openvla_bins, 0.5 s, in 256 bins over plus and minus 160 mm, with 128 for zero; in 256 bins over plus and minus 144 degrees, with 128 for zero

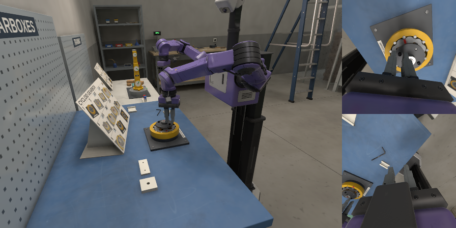R -43 -236 1296, 3 91 41, 47 -38 80, 26. L -5 28 940, 3 91 41, -98 -6 20, 17. Base. Camera 514, -3 -91 -41

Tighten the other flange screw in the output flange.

128 128 128 128 128 128 70 128 128 128 127 80 106 47 128 128 128
